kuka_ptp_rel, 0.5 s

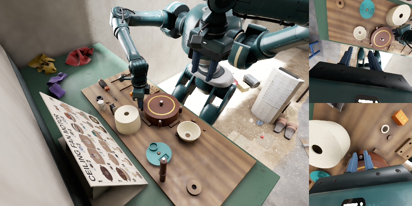R joints 103 16 -112 93 -79 71 120, 454 -29 891, 2 0 -100, -73 -68 -1, 19. L joints 150 44 -122 101 -48 96 46, 388 224 1175, 0 -2 -100, -2 -100 2, 46. Torso joints 360. Base. Camera 784 460 1485, -46 -54 -71, -75 66 -1

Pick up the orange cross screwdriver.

R: PTP_REL {A1 2.46, A2 4.50, A3 0.29, A4 2.13, A5 1.46, A6 1.64, A7 3.27}
L: PTP_REL {A1 -0.05, A2 -0.13, A3 0.01, A4 -0.07, A5 0.03, A6 -0.02, A7 0.03}
